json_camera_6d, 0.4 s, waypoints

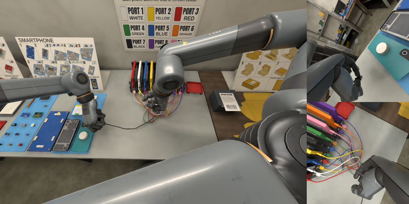R -25 -3 503, -72 17 67, 65 50 58, 16, tips 17 31 123, 25 63 125, 6 62 125, -13 40 66. L -240 103 546, 37 48 80, -2 -85 53, 0, tips 17 -34 107, 25 -57 108, 6 -45 64, -14 -43 57. Base. Head -17 56. Camera 579, 0 -55 -83
{"right": {"position": [-0.025, -0.003, 0.503], "rotation": [0.232, -0.852, 0.470, 0.649, 0.495, 0.577], "gripper": 0.016, "thumb": [0.017, 0.031, 0.123], "index": [0.025, 0.063, 0.125], "middle": [0.006, 0.062, 0.125], "ring": [-0.013, 0.040, 0.066]}, "left": {"position": [-0.240, 0.103, 0.546], "rotation": [-0.930, 0.210, 0.301, -0.022, -0.851, 0.525], "gripper": 0.000, "thumb": [0.017, -0.034, 0.107], "index": [0.025, -0.057, 0.108], "middle": [0.006, -0.045, 0.064], "ring": [-0.014, -0.043, 0.057]}, "base": [0.000, 0.000, 0.000], "head": [-0.304, 0.984]}

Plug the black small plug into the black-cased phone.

{"right": {"position": [-0.024, -0.003, 0.502], "rotation": [0.232, -0.852, 0.470, 0.649, 0.495, 0.578], "gripper": 0.016, "thumb": [0.017, 0.030, 0.124], "index": [0.025, 0.063, 0.125], "middle": [0.006, 0.062, 0.125], "ring": [-0.013, 0.040, 0.066]}, "left": {"position": [-0.207, 0.075, 0.531], "rotation": [-0.813, -0.022, 0.581, 0.295, -0.878, 0.378], "gripper": 0.000, "thumb": [0.018, -0.042, 0.104], "index": [0.024, -0.050, 0.105], "middle": [0.006, -0.045, 0.063], "ring": [-0.013, -0.042, 0.057]}, "base": [0.000, 0.000, 0.000], "head": [-0.304, 0.984]}
